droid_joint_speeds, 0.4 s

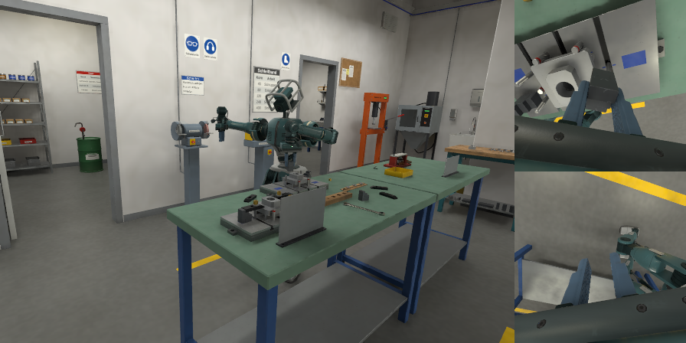R joints 120 84 -93 122 -72 110 118, 318 -362 223, 0 0 -100, -97 -24 0, 26. L joints 95 46 -82 73 -86 105 74, 530 316 172, -9 -4 -100, 71 -70 -4, 30. Torso joints 400. Base. Camera 1973 1058 502, -81 -54 -23, -56 83 3

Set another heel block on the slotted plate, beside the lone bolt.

[0.00, 0.00, 0.00, 0.00, 0.00, 0.00, 0.00, 0.76, -0.06, -0.30, 0.00, -0.32, -0.16, -0.17, -1.67, 0.99, 0.000, 0.000, 0.000, 0.000]
